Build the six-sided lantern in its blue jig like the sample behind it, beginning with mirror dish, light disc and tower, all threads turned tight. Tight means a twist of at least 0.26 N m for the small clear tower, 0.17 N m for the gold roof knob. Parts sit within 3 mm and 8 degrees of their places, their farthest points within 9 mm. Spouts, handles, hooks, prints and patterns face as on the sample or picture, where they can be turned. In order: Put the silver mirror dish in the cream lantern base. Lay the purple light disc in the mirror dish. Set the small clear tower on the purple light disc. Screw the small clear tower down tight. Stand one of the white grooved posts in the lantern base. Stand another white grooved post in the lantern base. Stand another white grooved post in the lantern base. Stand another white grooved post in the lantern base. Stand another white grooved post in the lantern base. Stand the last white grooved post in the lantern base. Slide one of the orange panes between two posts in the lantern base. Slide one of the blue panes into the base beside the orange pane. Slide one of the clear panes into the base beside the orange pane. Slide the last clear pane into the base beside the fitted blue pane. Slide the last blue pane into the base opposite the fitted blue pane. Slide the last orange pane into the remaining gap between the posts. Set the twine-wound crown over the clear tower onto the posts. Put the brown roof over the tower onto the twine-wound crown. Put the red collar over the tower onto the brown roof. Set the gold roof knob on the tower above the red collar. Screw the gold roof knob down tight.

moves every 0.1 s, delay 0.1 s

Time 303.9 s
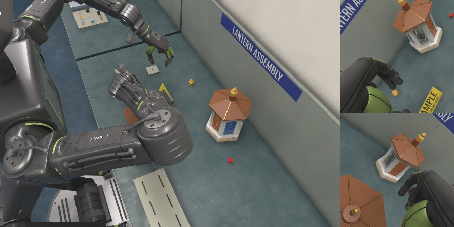C553 R493685387501600503593498536036t516512615i516581614m506544574r490541566l478539559e499608312 L490682451500600500401500512043t515483625i523425625m506424625r490460566l479461559e400624492

R546523485499500499500t499501499i499501501
R546523488t501507498i501495498m500500498r500500498l501501498
R547522491500501499500t501503499i501497499m500500501r500500501l501500500e502515490
R548522492m500500501r500500501l500500501
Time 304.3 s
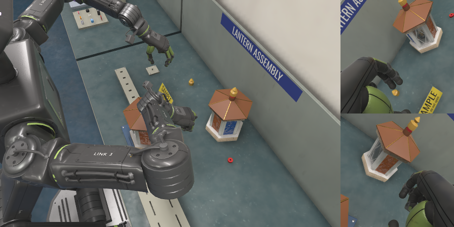C553 R513695381502600502593498536024t516520607i516574609m506544574r490541565l479539559e500616301 L490682452500600500401500512043t515483625i523425625m506424625r490460566l479461559e399624492

R548522492t500499499i500498499m500500501r500500501l500500501e503524493
R547523492t500505499i501493498m500500497r500500497l500501498
R547523492t500499500i500498500m500500499r500499500l501500500
R547522493500500499500t500499500i499502501m500500501r500500501l500500501
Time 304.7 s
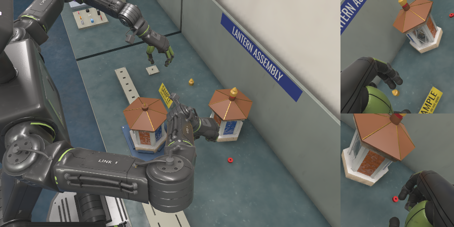C553 R535706377502600501594498535017t517524606i517568606m506544574r490541565l479539559e501624298 L490682452500600500401500512043t515483625i523425625m506424625r490460566l479461559e399623492

R546524493t500498501
R542529494500501498500
R536535496i500501500
R526542497
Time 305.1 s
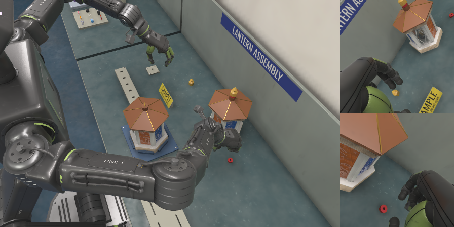C553 R555718373502600500594498535019t517523607i517570607m506544574r490540566l479539560e503633302 L490682451500600500401500512043t515483625i523425625m506424625r490460566l479461559e399623492

R516545498
R507537500
R501526501
R498513502
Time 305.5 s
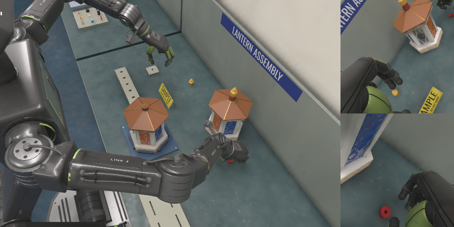C553 R564737372502600500594498534019t517523607i517570607m506544574r490540566l479539560e503646310 L490682451500600500401500512043t515483625i523425625m506424625r490460566l479461559e399623492

hold
hold
hold
hold
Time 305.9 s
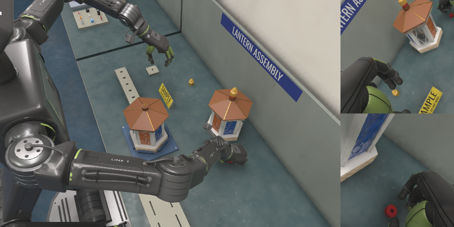C553 R564740372503600501594497534019t517523607i517570607m506544574r490540566l479539560e502649311 L490682451500600500401500512043t515483625i523425625m506424625r490460566l479461559e399623492

hold
hold
R499499500
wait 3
R498504499
R498509499
R499510499
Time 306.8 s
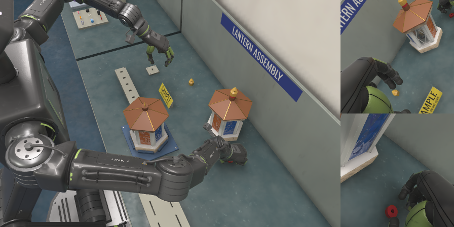C553 R564741373503600501594497534019t517523607i517570607m506544574r490540566l479539560e502650312 L490682451500600500401500512043t515483625i523425625m506424625r490460566l479461559e399623492

R500508500
R499505499
hold
hold
